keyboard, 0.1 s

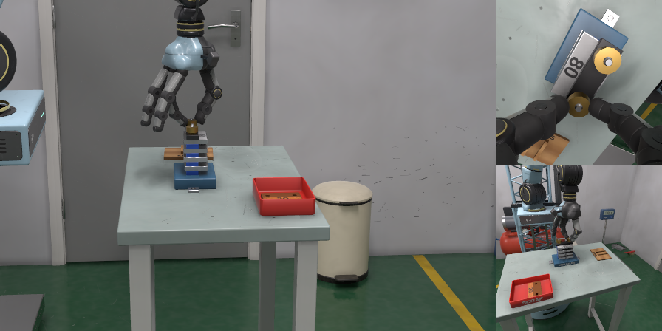R -121 390 1784, 0 100 0, -84 0 -54, 19, tips 0 -23 175, 30 95 177, 0 19 178, -30 94 177. Camera 533, 0 27 96, 100 -1 0

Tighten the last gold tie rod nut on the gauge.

> q4 middle 0 2 0
